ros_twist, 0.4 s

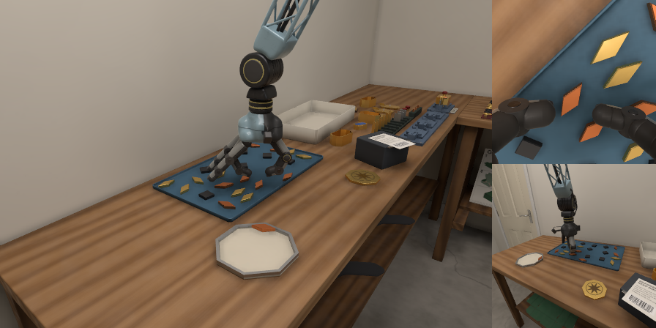R 735 -87 44, 3 2 -100, 92 39 3, 35, tips 0 -30 158, 30 124 157, 0 28 160, -30 125 157. Camera 515 715 445, 28 -87 -41, -96 -30 -2

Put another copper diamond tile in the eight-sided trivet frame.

twist: {linear: {x: 0.004, y: -0.014, z: -0.009}, angular: {x: 0.00, y: 0.00, z: -0.13}}
gripper: {position: 0.036}
thumb: {thumb_x: 0.000, thumb_y: 0.000, thumb_z: 0.000}
index: {index_x: 0.000, index_y: 0.000, index_z: 0.000}
middle: {middle_x: 0.000, middle_y: 0.000, middle_z: 0.000}
ring: {ring_x: 0.000, ring_y: 0.000, ring_z: 0.000}
